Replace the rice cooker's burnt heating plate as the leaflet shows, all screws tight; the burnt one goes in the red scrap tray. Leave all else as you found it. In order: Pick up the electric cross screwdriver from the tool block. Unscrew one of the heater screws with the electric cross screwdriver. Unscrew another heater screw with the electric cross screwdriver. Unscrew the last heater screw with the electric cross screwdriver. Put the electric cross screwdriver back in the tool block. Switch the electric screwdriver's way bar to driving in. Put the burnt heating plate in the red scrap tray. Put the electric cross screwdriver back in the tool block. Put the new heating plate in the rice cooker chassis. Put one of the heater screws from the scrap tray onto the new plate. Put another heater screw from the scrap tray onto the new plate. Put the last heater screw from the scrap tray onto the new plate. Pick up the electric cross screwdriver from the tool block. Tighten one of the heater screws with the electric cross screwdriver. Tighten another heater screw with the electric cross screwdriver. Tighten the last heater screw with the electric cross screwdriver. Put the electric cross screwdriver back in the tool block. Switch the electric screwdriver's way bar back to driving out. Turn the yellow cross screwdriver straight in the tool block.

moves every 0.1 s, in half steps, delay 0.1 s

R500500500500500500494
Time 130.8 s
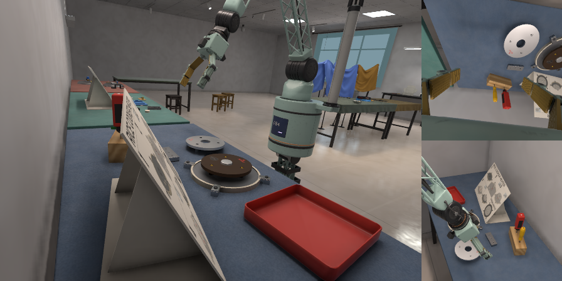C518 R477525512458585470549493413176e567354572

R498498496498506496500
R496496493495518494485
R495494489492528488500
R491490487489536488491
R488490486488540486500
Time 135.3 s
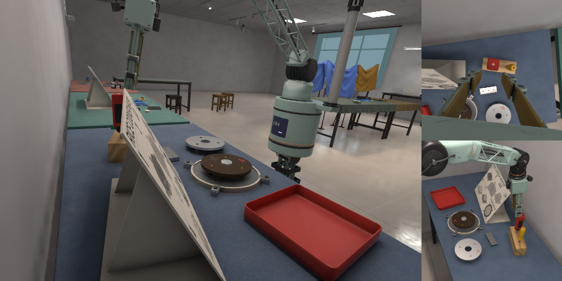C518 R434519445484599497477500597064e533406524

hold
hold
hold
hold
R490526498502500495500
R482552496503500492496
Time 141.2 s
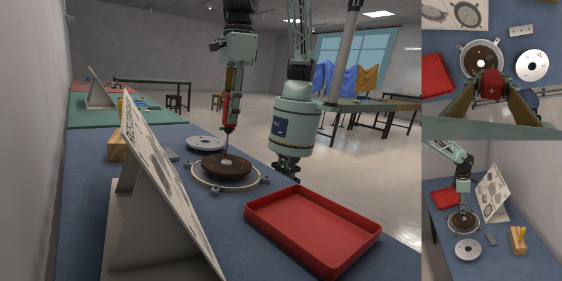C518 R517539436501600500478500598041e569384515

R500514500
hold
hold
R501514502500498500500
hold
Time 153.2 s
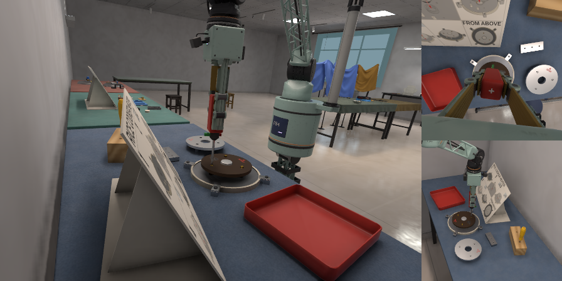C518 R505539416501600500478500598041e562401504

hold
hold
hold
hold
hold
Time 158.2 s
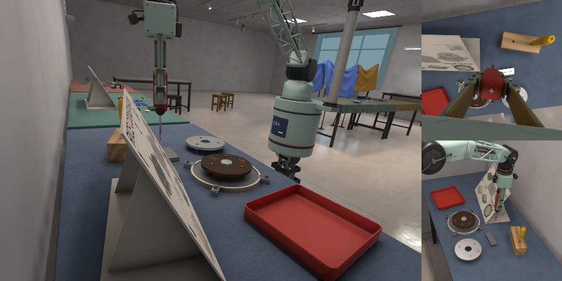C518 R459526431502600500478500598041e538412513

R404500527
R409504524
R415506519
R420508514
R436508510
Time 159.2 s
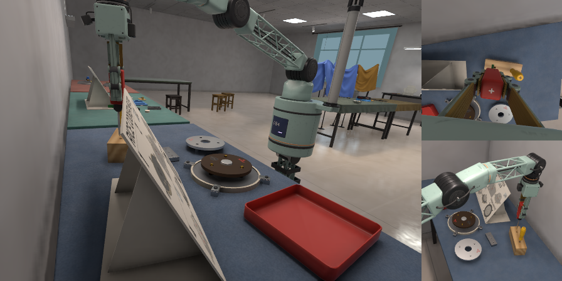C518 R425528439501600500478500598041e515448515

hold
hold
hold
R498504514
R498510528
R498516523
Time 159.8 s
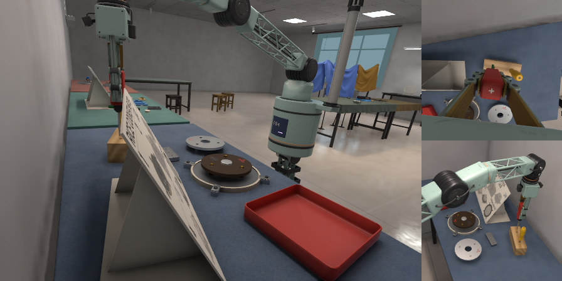C518 R425530441501600501478499598041e515446515

R499520512
R499530503
R500536500
R500550500
R500556500
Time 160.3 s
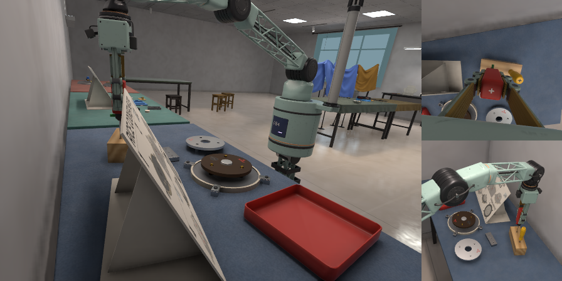C518 R424538443500600500478500598041e515442517

R501546502
R501528502
R501510502
R500502500500498500500
hold
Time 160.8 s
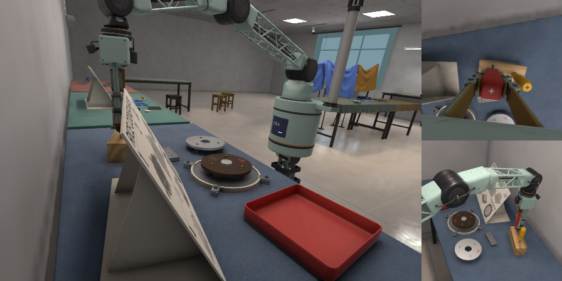C518 R424548444501600500478500598041e514444517

hold
R500500500500500500523
hold
hold
hold
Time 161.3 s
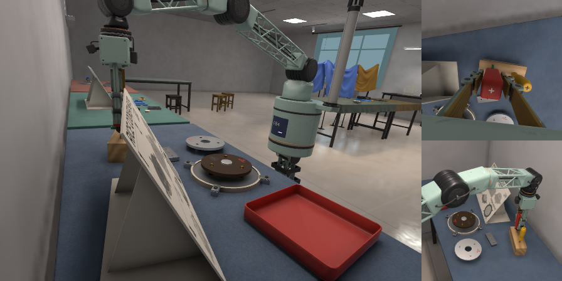C518 R424547444501600500477500597060e514444517

hold
hold
hold
R500472500500500500504
R500442500500500500510
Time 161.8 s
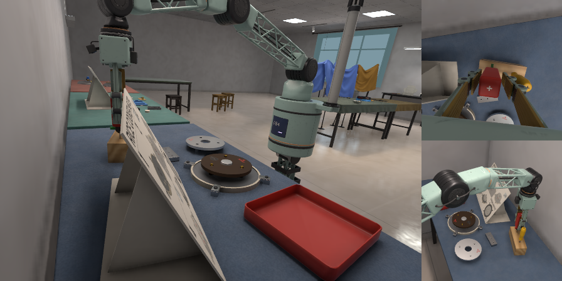C518 R424547444501600500477500597064e514444517

R500414500
R500406500500500500507
R503412501500494500500
R503432501502486499500
R500468500502476499500
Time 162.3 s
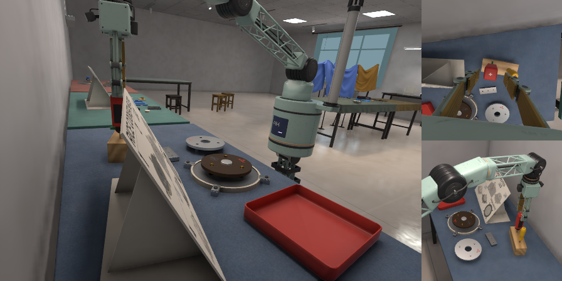C518 R425524444499600499474501597078e516437519

R500494500502468499500
R501500502502466499500
R499504498502464499500
R500502500500464500500
R500500500500464500500
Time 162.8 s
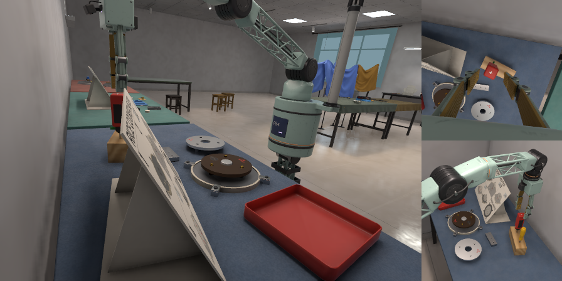C518 R424521443500600500445500584078e516439518

R501500502500466500500
R500502500500466500500
R500500500500464500500
R500498500500464500500
R500500500500466500500
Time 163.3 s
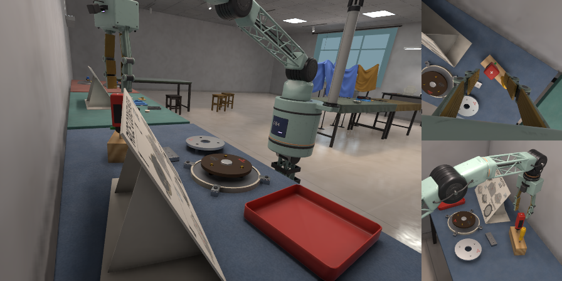C518 R424521444500600500420500560078e516438518

R500500500500466500500
R500500500500464500500
R500500500500464500500
R500498500500466500500
R500500500500466500500
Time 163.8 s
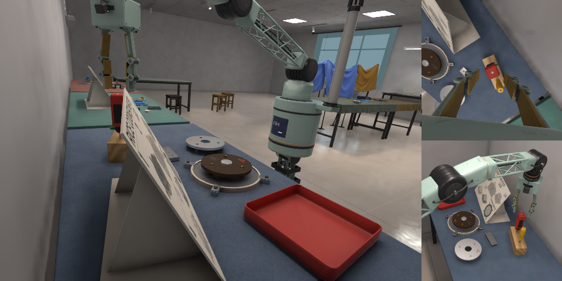C518 R424521444500600500404500529078e516438518

R500500500500464500500
R500500500500466500500
R500500500500466500500
R500500500500466500500
R500504500500466500500
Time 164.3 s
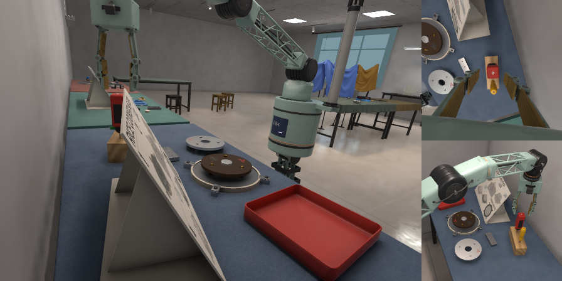C518 R425521444500600500400500495078e516438518

R500518500500472500500
R498550501500484500500
R497580499
R497596499500500500500
R499594498
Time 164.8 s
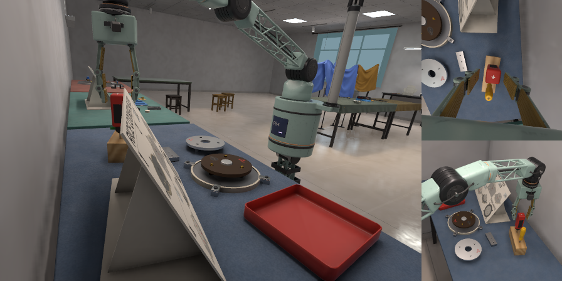C518 R424535444500600500403501477078e516440518

R497586499
R500576500
R503550501
R508524503
R513508503
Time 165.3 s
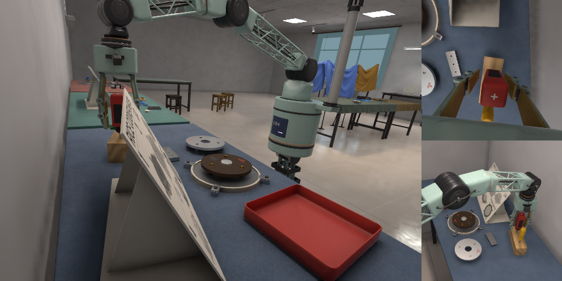C518 R424554444501600500403501478078e514447516

R515504503
R517502503
R515504503
R511502503
hold
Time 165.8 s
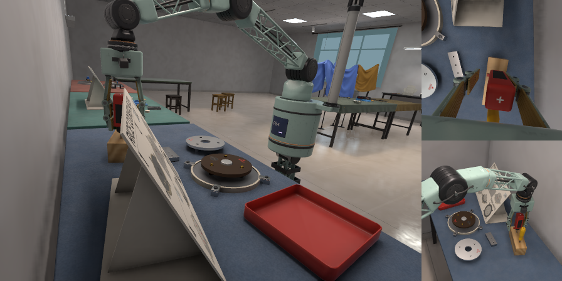C518 R428556445500600500403500478078e516440517

hold
hold
R489482497
R481460494
R485438497
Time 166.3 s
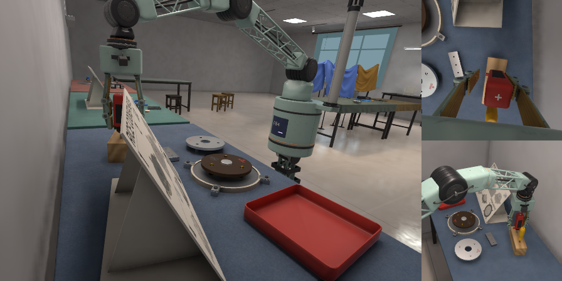C518 R427553444500600500403500478078e516440517

R492422497
R497404499
R500400500502500499505
R514410497500504500500
R530432493498508501518
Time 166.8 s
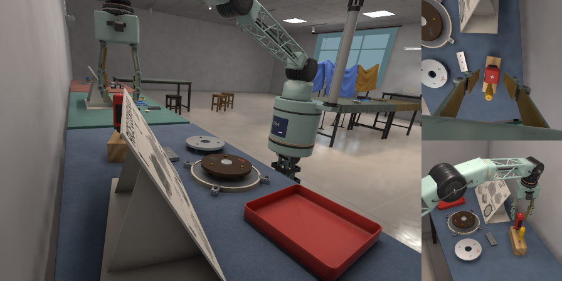C518 R426529444499600500402499478078e517436518

R548470489497514504500
R560510485496518505500
R570530482494518505513
R579530482491520505500
R590540479490524503516
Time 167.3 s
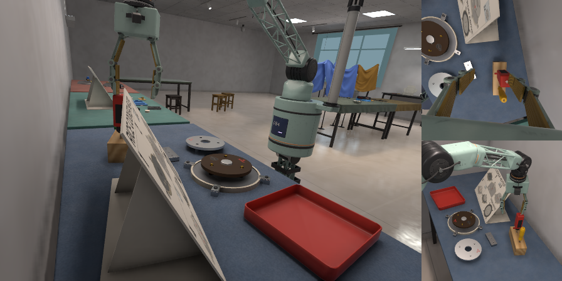C518 R440526440494600495400493493111e529415520

R603556477491526500500
R606566475489526497510
R605570473486524494500
R598552477486524494507
R598540477484524495500
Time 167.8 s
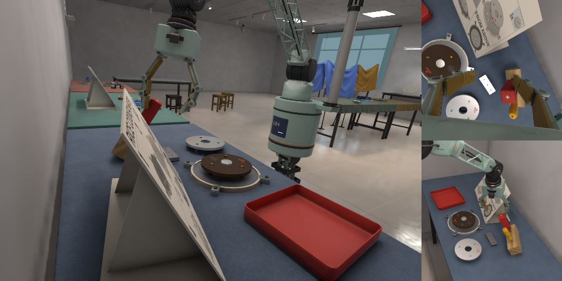C518 R468539434486598487403488519138e547396520

R598542477485524497515
R598542477485524497500
R599540479484522495518
R596544478486520494500
R596546478487518496506
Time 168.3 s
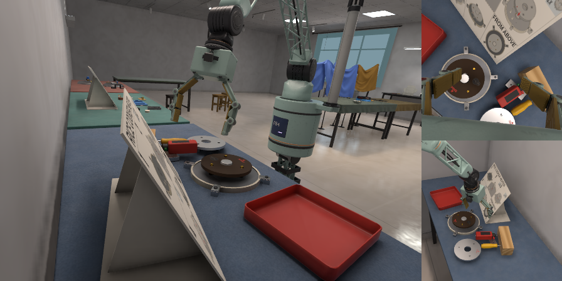C518 R495551427482595476410494543174e560389517

R588548480489514497500
R575548484493508495500
R556544487
R540534491
R522518495
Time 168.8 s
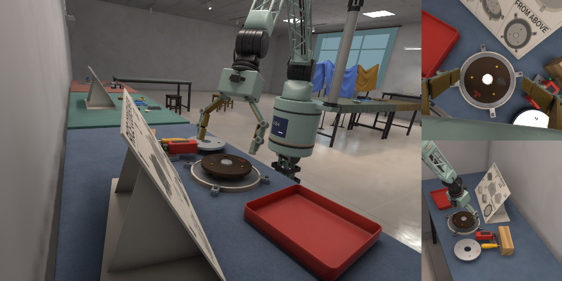C518 R515563423481594471415499552176e569390509

R508506498499500498500
hold
hold
hold
hold
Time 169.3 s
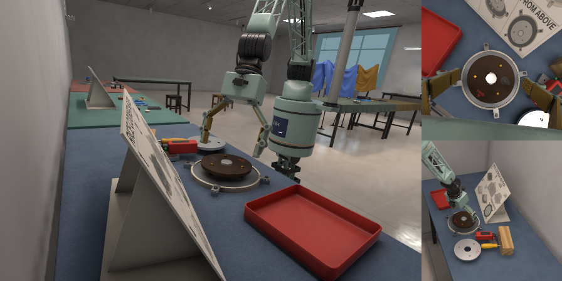C518 R517565422482594471415500552176e569391508

hold
R500518500
R500536500
R497548499
R498544501
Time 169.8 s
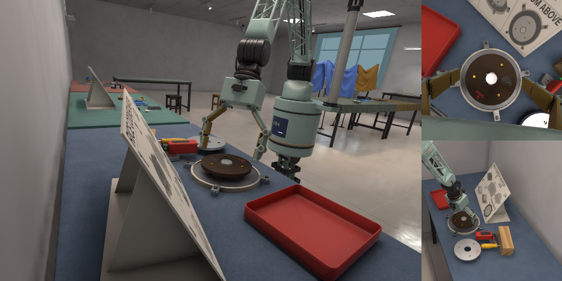C518 R517570422483594471415500552176e568394506

R501540502
R500530500
R501514502
R500504500
hold
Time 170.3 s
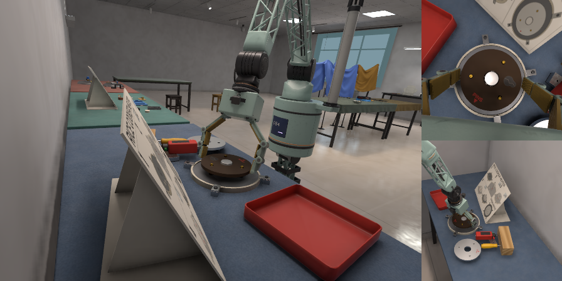C518 R517578422482594471415500552176e566400502

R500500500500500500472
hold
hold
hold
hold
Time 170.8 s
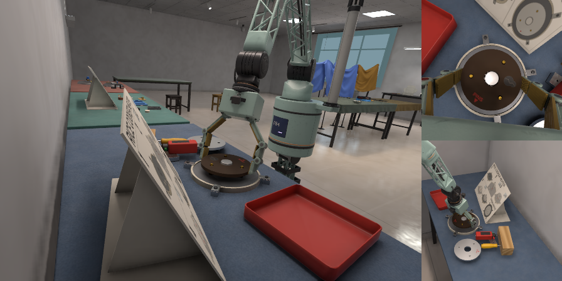C518 R517578422482594471415500552165e566400502

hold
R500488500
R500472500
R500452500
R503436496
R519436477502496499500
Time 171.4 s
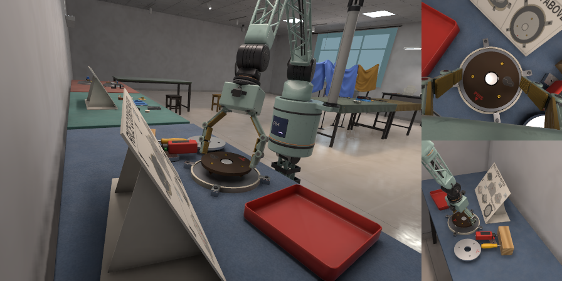C518 R517570422482594470415500552166e567396505

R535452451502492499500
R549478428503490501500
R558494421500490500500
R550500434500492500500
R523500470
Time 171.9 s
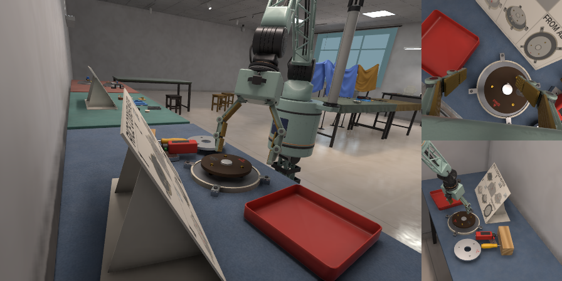C518 R529562406484594470411500546148e576393502

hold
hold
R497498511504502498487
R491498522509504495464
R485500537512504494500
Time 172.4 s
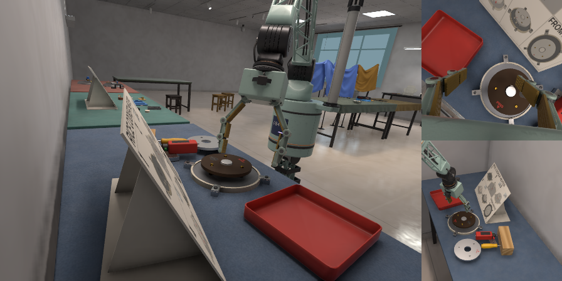C518 R530561406485595473411499546141e578394500

R481502546514504493460
R482498548515506490468
R480498548515506490460
R480500548515506490500
R482500548518506491465
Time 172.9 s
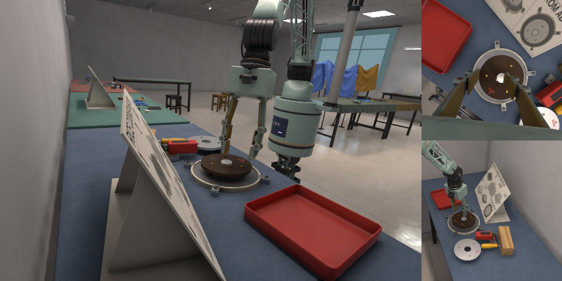C518 R525561418492599485413500550070e573394503

R480500548518506491500
R480502548515506490470
R481508546512506492500
R482514540511504495491
R486520534
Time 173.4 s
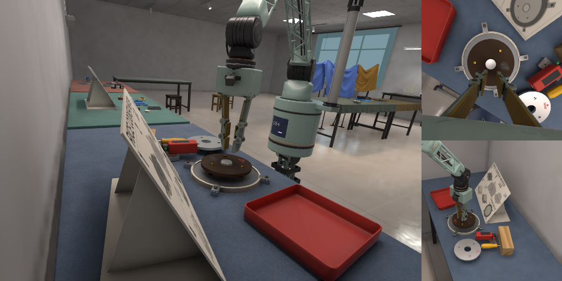C518 R520562431499600497416501555024e566396505

R488522529
R493512517
R498504505
hold
hold
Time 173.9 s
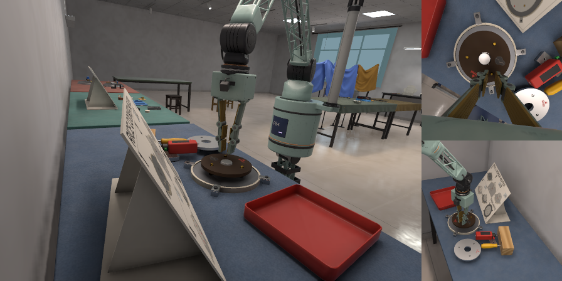C518 R518566436500600499416500555021e563397506

hold
hold
hold
R500510500
R500520500
R500522500
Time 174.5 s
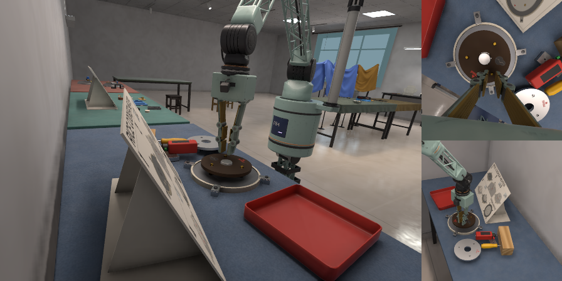C518 R518567436500600500416500555021e563398506

R500514500
R500506500
hold
R500500500500500500479
hold
hold
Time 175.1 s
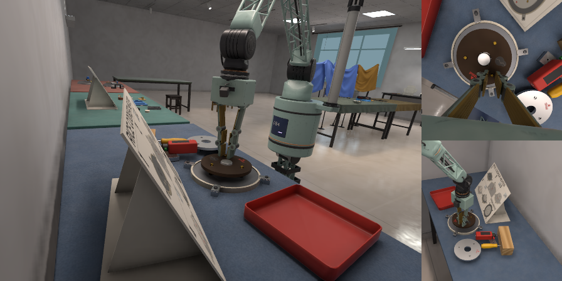C518 R518570436500600500416500555021e562400504

hold
hold
hold
hold
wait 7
R500500500500492500500
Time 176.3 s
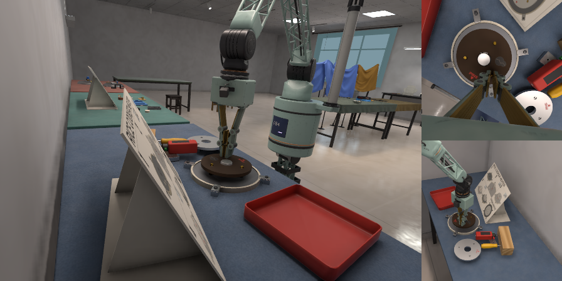C518 R518570436500600500416500555007e562400504

R500500500500476500500
R500500500500462500500
R500500500500460500500
R500500500500460500500
R500500500500460500500
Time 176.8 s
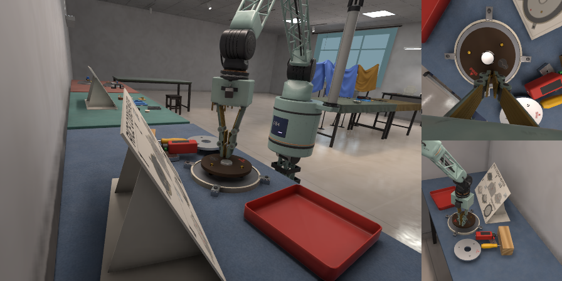C518 R517570436500600500406500533007e562400504

R500500500500460500500
R500500500500460500500
R500500500500460500500
R500498500500460500500
R500498500500460500500
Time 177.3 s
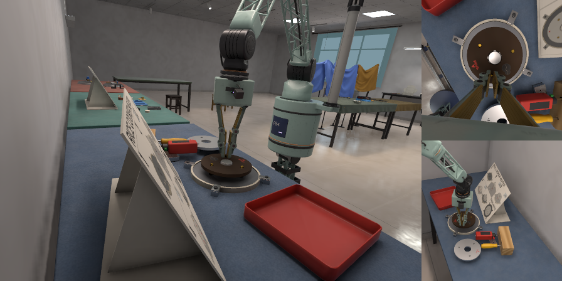C518 R517570436500600500400500494007e562400504

R500498500500462500500
R500500500500462500500
R500500500500462500500
R500500500500476500500
hold
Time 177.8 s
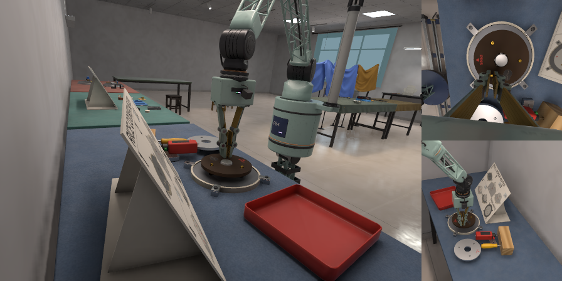C518 R517570436500600500409500458007e562400504

hold
R500500500500496500500
R500498500500470500500
R500498500500442500500
R500498500500432500500
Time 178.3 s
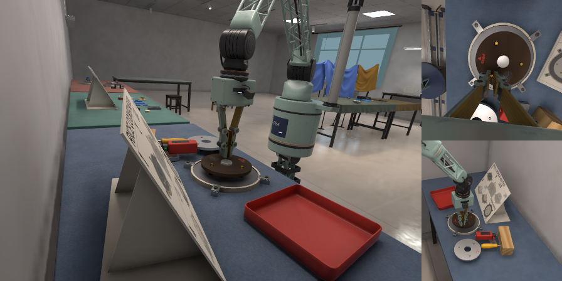C518 R517570436500600500416500446007e562400504

R500498500500432500500
R500498500500430500500
R500500500500430500500
R500500500500430500500
R500500500500430500500
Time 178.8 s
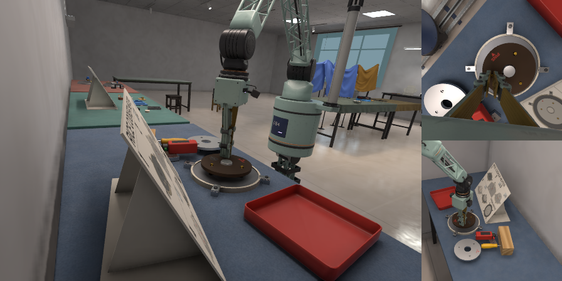C518 R517570436500600500461500408007e562400504

R500500500500430500500
R500498500500430500500
R500498500500430500500
R500498500500446500500
R500498500500474500500
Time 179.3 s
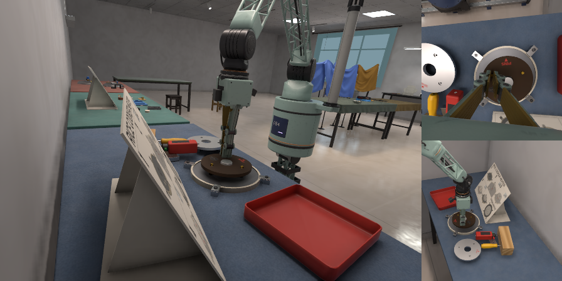C518 R517570436500600500535500406008e562400504

hold
hold
hold
R500496500
hold
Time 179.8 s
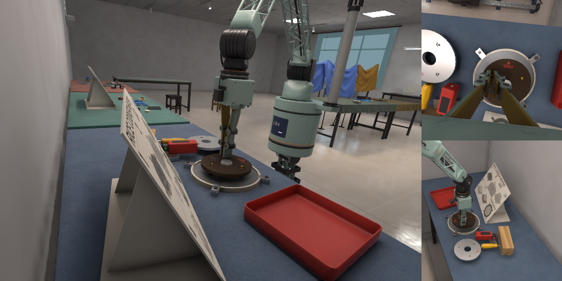C518 R517570436500600500545500411007e562400504

hold
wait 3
R500498500
hold
R500498500
hold
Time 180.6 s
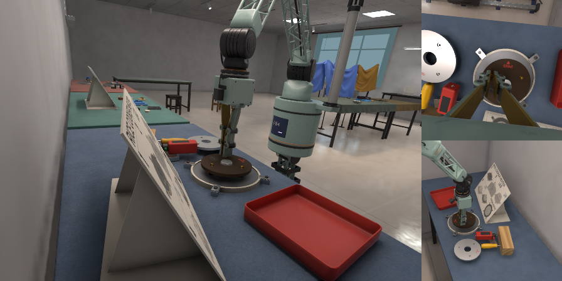C518 R517569436500600500545500411007e562399505

R500498500
hold
R500498500
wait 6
R501504502
R501506502500500500513
